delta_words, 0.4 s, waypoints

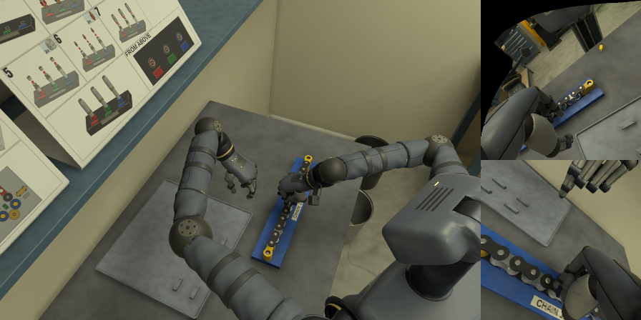R 160 990 725, 0 100 0, -90 0 43, 0, tips 21 44 80, 17 46 124, 6 43 75, -10 40 66, -22 38 60. L 10 894 693, 0 100 0, -91 0 42, 19, tips 15 -23 124, 15 -71 126, 6 -44 74, -10 -41 66, -21 -39 59. Base. Camera 1056, 1 74 68, 100 -1 0

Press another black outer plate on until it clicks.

R right 1 down 21 tipaway 0t500500500i500501501m500500500r500500500l500500500 L right 0 open 1t500500500i500501499m500500500r500500500l500500500 B500500500
